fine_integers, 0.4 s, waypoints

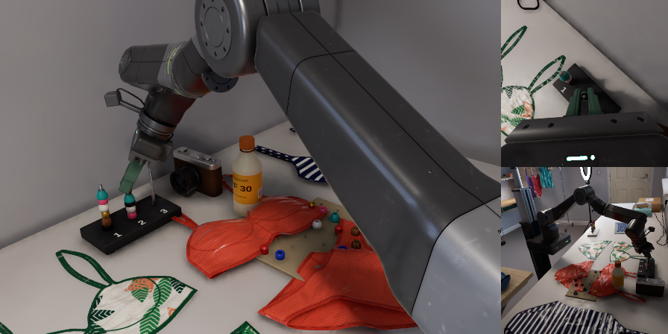R 846 -30 100, 25 43 -87, 86 -51 0, 13. Base. Camera 77 274 526, 70 -55 -45, -62 -78 -1
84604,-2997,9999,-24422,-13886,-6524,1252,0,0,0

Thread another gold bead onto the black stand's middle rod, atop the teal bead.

84639,-2956,9746,-24427,-13895,-6535,2752,18,6,-4
